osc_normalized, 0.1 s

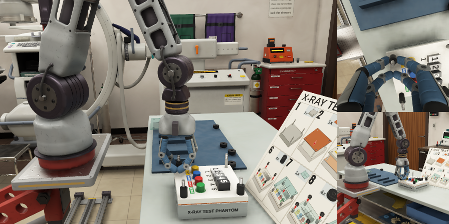R 598 -110 77, 0 1 -100, 98 -20 0, 13, tips 18 -13 147, 18 15 147, -18 7 144, -18 -6 144. Base. Camera 540 -774 405, 5 96 -26, 100 -6 -3

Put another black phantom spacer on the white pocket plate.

[0.000, 0.000, 0.000, 0.000, 0.000, 0.000, 0.76, 0.000, -0.008, 0.003, 0.000, 0.008, 0.003, 0.000, 0.006, 0.003, 0.000, -0.006, 0.003, 0.000, 0.000, 0.000]
